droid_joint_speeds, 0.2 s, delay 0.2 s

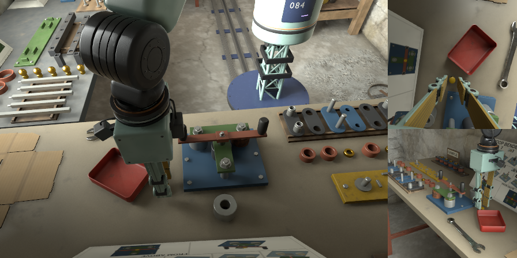R joints 33 66 62 0 52 57, 881 -547 42, 0 0 -100, -100 -1 0, 34. Torso joints 166. Camera 1179 -469 562, -65 0 -76, 6 100 -5

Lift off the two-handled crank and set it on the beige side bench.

[-0.03, -0.30, 0.19, 0.00, 0.12, 0.03, 0.77, 0.000]
